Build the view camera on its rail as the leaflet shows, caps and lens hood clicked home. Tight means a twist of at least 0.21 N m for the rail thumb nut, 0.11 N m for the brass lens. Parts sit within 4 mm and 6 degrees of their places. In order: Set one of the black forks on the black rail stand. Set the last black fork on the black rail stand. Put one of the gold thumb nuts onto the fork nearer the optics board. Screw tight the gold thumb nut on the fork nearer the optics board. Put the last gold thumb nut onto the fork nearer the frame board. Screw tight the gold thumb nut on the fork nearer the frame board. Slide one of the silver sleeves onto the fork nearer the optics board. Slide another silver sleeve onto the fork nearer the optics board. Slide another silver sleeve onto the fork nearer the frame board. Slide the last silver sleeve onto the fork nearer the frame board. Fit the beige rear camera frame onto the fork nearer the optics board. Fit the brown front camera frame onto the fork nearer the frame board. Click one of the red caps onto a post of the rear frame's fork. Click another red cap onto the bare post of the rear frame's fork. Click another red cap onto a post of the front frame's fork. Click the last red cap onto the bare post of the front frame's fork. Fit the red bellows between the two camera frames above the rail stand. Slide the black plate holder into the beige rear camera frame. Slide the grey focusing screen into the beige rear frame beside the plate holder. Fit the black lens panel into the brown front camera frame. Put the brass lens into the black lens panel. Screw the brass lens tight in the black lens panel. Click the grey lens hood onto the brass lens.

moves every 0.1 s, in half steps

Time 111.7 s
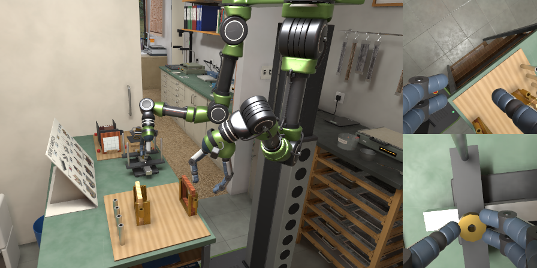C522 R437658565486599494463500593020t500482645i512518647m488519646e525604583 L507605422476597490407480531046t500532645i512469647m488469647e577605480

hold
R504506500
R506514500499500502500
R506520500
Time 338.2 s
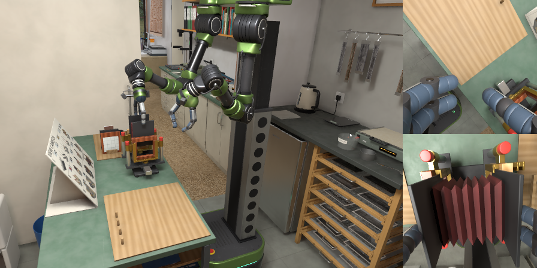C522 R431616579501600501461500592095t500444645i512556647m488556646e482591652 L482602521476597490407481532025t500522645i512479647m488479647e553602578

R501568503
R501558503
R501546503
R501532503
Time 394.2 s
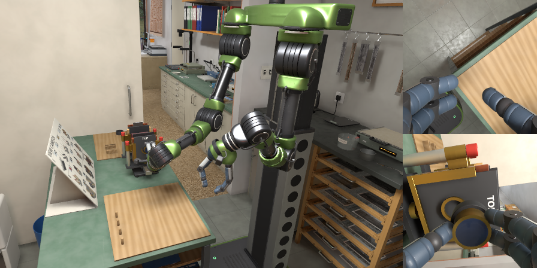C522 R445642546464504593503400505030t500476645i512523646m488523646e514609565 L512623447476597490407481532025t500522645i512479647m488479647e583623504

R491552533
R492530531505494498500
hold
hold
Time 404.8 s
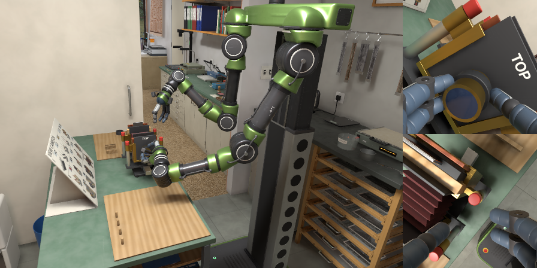C522 R450623599476597491545520587042t500470645i512529646m488529647e541623607 L442648556445523580538421549036t500528645i512475646m488474646e546615504

L509510504444498628500
L507512503444498628500
L504512502445498626500
L502512501445496626500
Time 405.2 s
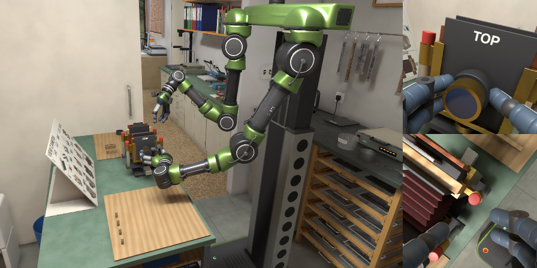C522 R450623599476597491545520587042t500470645i512529646m488529647e541623607 L443649556433498574574496567035t500527645i512475646m488474647e545615504

L500512500445496626500
L498512499444496628500
L497510497444496628500
L495508496444496628500
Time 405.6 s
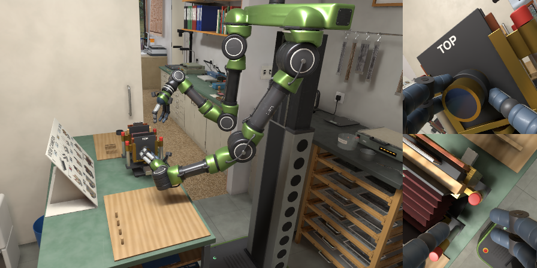C522 R450623599476597491545520587042t500470645i512529646m488529647e541623607 L442650556442474578548566558035t500527645i512475646m488474647e543614504

L493506495445496626500
L493504495445494626500
L493500495445494626500
L493498495445494626500
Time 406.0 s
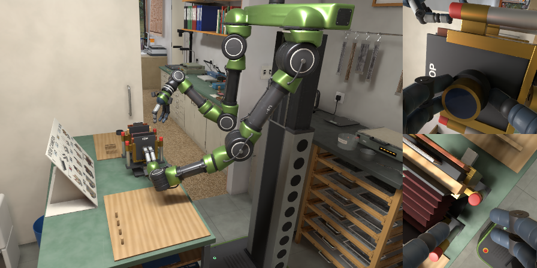C522 R450623599476597491545520587042t500470645i512529646m488529647e541623607 L442650556464465587483594531035t500527645i512475646m488474647e541613504

L493498495447496621500
L494496498457496601500
L496496498467496575500
L501498498482498544500
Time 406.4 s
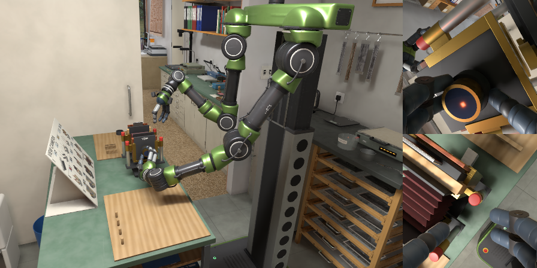C522 R450623599476597491545520587042t500470645i512529646m488529647e541623607 L441650556481472594434574509035t500527645i512475646m488474647e539612504

L503498499491498522500t500493498i500506498m500507498
hold
Lm500508498
Lt500492498
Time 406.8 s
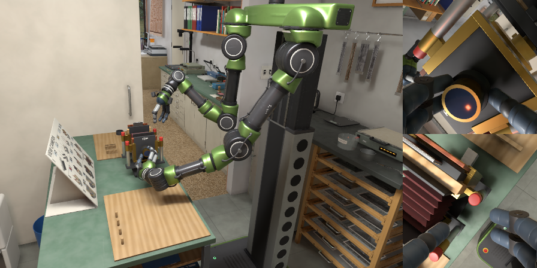C522 R450623599476597491545520587042t500470645i512529646m488529647e541623607 L440650556484476596423564504036t500527645i512474646m488473647e540612504

hold
Lt500496499i500503499m500504499
Lt500501500i500500501m500500501
Lt500502500i500498500m500498500
Lt500503500i500497500m500497500
Lt500504500i500496499m500496499
Lt500505500i500495500m500495500
hold
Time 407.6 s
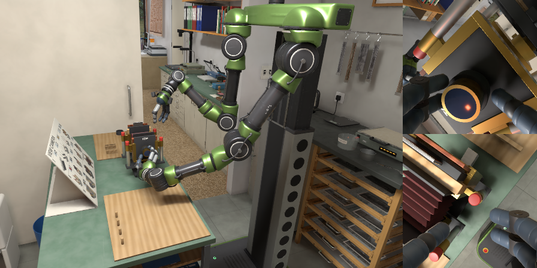C522 R450623599476597491545520587042t500470645i512529646m488529647e541623607 L441650556484476596424564504048t500533645i512469646m488467647e540612504

Li500497500m500498500
L503498499504500491500
L503500499510502476500i500499500
L506500502520502450500
L507502503533502423500
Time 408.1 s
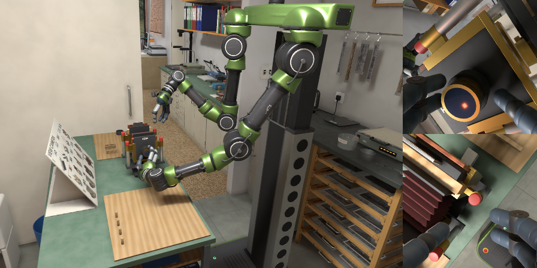C522 R450623599476597491545520587042t500470645i512529646m488529647e541623607 L441650556481473594432573508049t500534645i512467646m488467647e539612504

L509502504543504399500t500501501
L512502503549504384500
L512500503552504377500
L512498503551504374500
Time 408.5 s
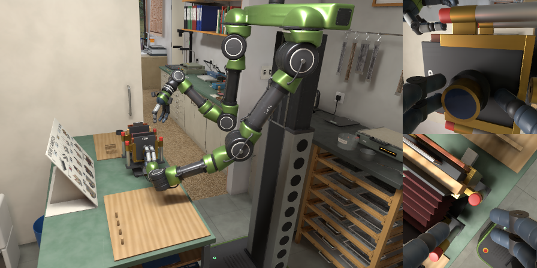C522 R450623599476597491545520587042t500470645i512529646m488529647e541623607 L442651556462465586488594533051t500535646i512467646m488467647e541613504

L510496502553504375500
L510494502553504375500
L510494502553504375500
L507492503553506375500
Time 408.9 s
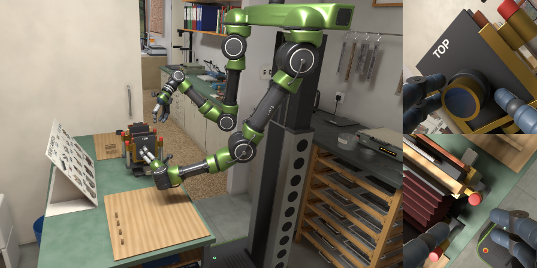C522 R450623599476597491545520587042t500470645i512529646m488529647e541623607 L442650556443474578544570556051t500535646i512467646m488467647e545614504

L506490502554506377500
L506490500554506377500
L504490500555504375500
L503490499553504375500
